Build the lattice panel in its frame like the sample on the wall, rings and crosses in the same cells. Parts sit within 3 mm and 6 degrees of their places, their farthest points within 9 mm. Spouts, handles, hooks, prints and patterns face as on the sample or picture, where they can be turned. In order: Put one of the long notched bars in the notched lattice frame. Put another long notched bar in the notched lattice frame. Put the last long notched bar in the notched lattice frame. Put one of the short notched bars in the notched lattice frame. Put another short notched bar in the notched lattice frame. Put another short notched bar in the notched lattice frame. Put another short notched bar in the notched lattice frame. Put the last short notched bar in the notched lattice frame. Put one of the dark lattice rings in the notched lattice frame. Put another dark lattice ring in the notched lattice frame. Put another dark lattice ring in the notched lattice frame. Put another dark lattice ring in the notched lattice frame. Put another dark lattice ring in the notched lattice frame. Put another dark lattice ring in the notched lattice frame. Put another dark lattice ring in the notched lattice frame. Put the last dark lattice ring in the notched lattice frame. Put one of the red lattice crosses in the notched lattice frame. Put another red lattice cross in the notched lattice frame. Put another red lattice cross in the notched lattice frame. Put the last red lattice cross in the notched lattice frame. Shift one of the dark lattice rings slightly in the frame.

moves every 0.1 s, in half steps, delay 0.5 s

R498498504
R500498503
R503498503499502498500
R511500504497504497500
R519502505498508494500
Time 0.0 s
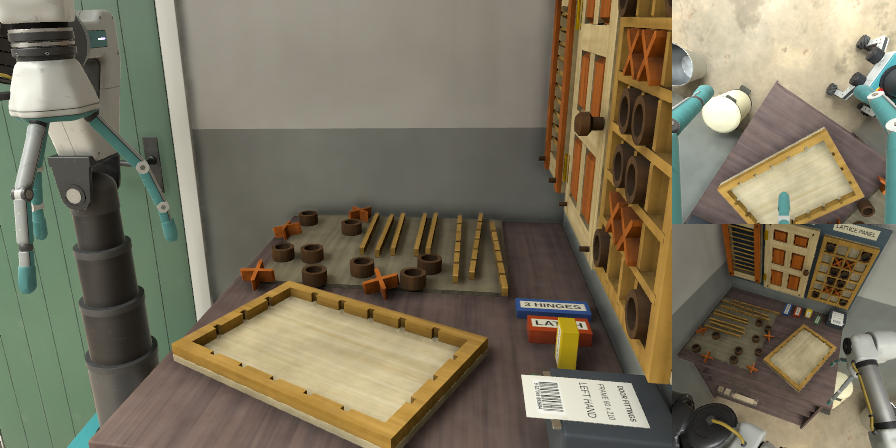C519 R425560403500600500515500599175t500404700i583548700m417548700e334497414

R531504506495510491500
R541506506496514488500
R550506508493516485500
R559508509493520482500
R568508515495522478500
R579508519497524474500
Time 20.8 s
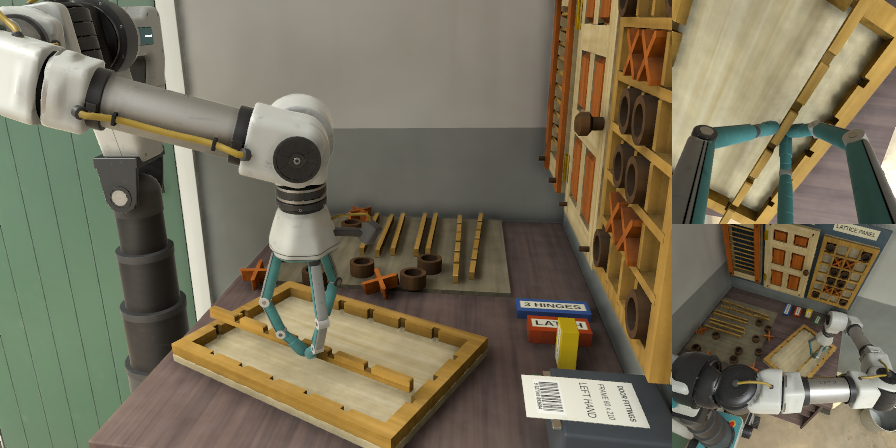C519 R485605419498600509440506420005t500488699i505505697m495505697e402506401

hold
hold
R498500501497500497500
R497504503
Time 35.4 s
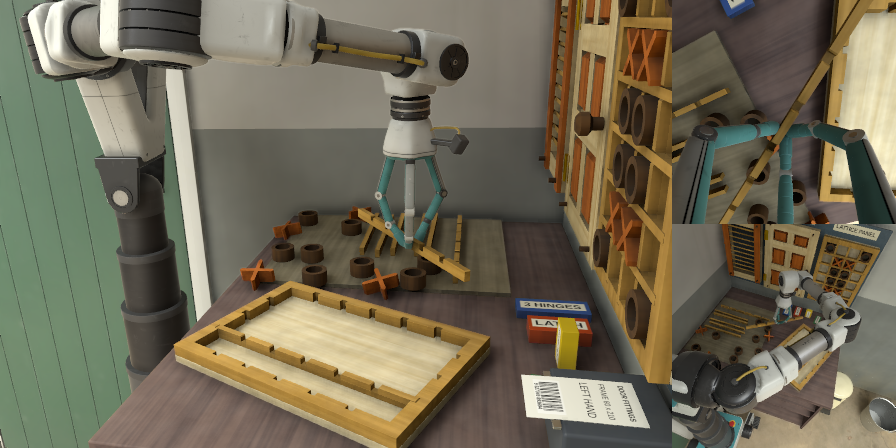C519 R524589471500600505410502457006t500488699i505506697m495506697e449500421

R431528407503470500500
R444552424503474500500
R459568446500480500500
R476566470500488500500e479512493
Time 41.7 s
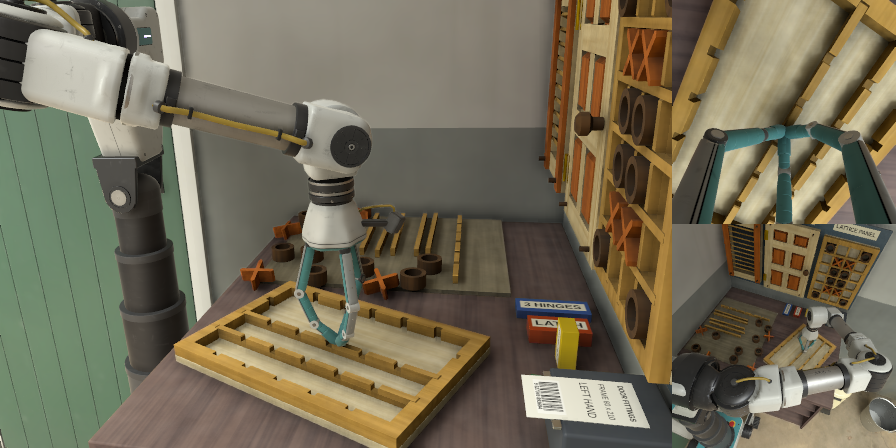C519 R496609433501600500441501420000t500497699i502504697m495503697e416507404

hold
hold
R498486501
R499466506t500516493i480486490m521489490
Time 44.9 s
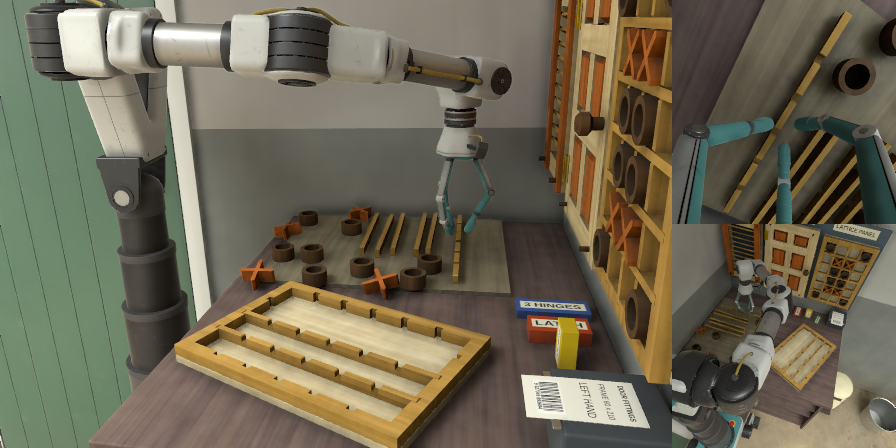C519 R555603527499600500402499521029t500479699i517511699m482511699e484512477

R496518501
R494528499499498498500
R497530500
R498530501
R497524503
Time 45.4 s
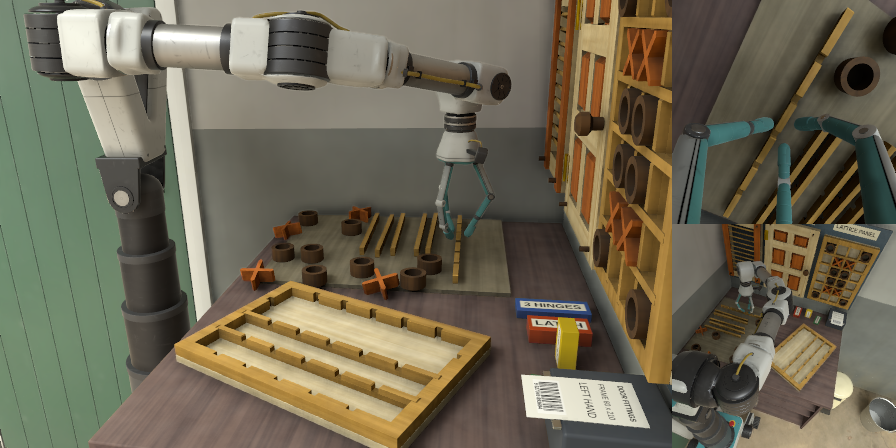C519 R555605526499600500403499522029t500479699i517511699m482511699e484513476

R497514503
hold
hold
Rt500502500i498499500m502499500
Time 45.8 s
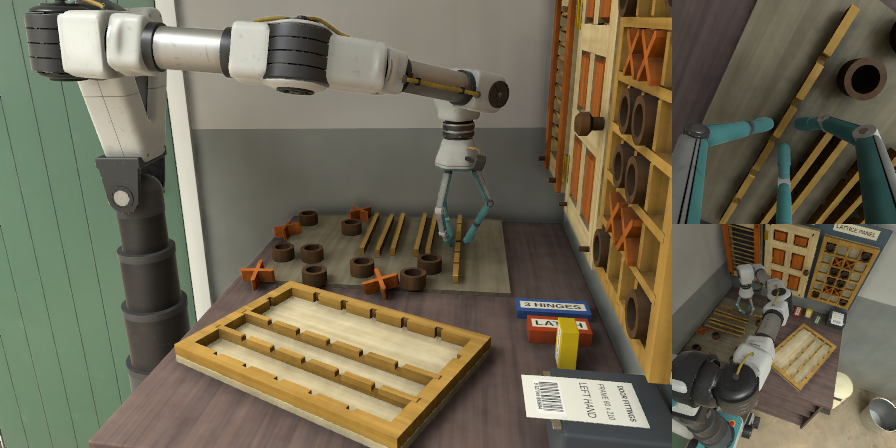C519 R555609526500600500402500522029t500479699i517511699m482511699e483515476

Rt500508500i493496500m507496500
Rt500501500i498498500m502499500
Rt500506498i493495497m508496497
Rt500503500i498498500m503499500
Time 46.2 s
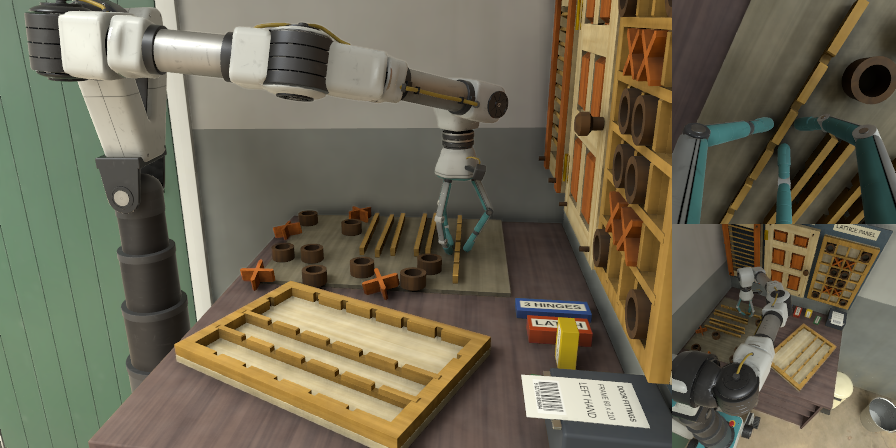C519 R555613526500600500402500522029t500479699i517511699m482511699e483517477

Rt500503501i497499501m503498501
Rt500496501
Rt500501499i499499499m501499499
Rt500509498i492495497m508495497
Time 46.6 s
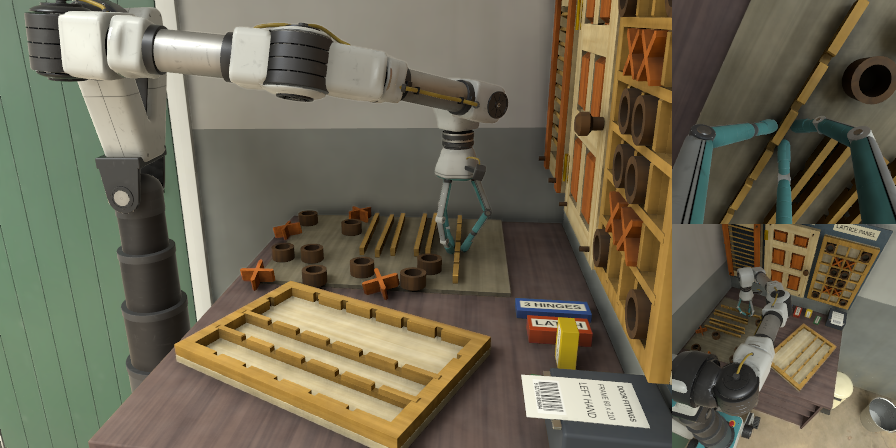C519 R555613526500600500402500522020t500483699i513508699m486508699e483517477

Rt500514496i487492494m513492494
R498494501
R498482501t500511496i492492496m509492496
R500464503t500511496i493492497m507492497
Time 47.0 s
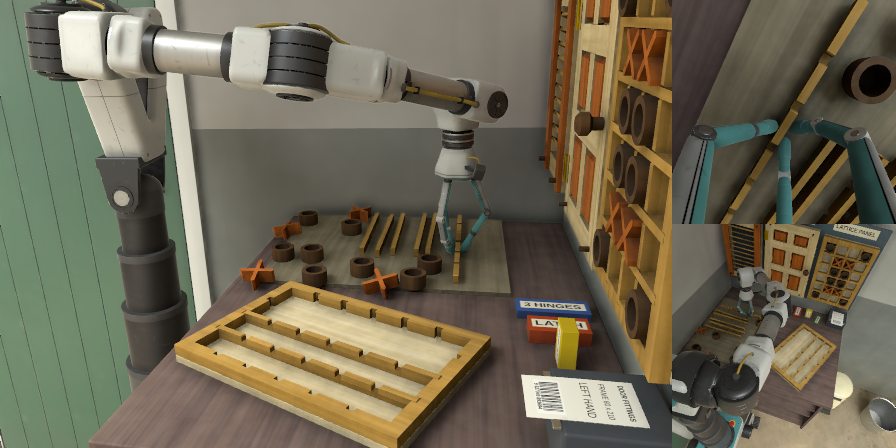C519 R555613526500600500402500522014t500484700i510506700m489506700e483517477

R498440504i493491497
R497422503m507491497
R497420503
R498430501
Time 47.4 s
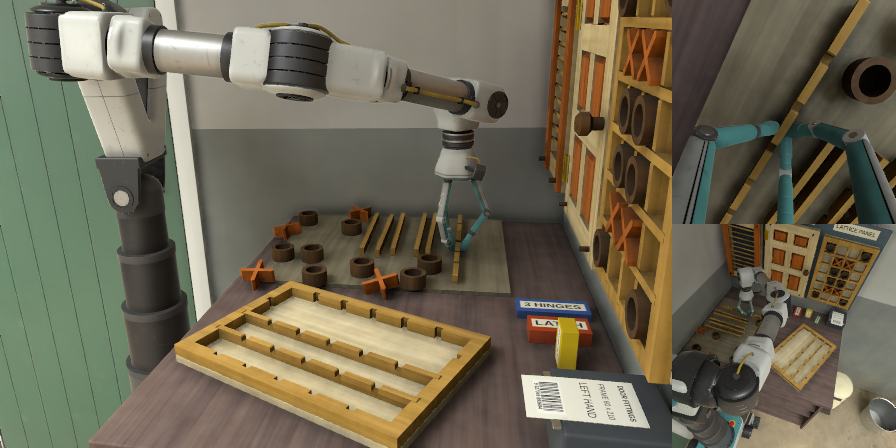C519 R555613526500600500402500522006t500488699i505506697m495505697e483517477

R497456503
Ri494491496m507491496
hold
hold
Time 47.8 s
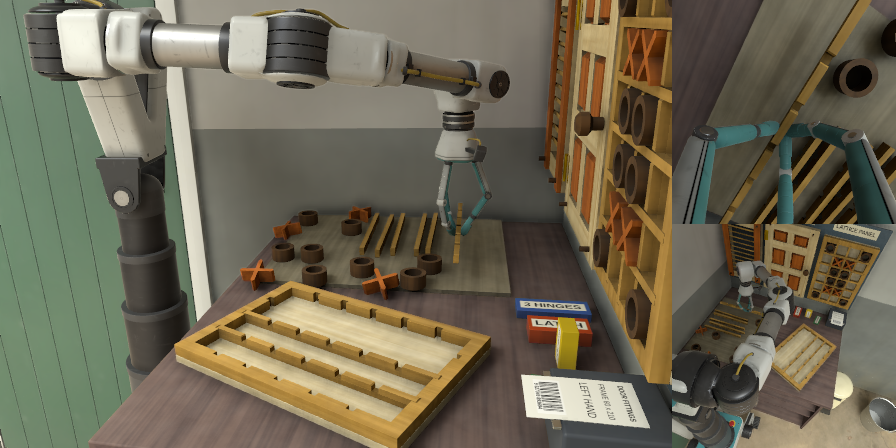C519 R555603526500600500402500522005t500488699i505505698m494505698e483513475

R491482492500496500500i495491497m506491496
R482468478500492500500
R467462449502484499500e482470433
R452468424502478499500
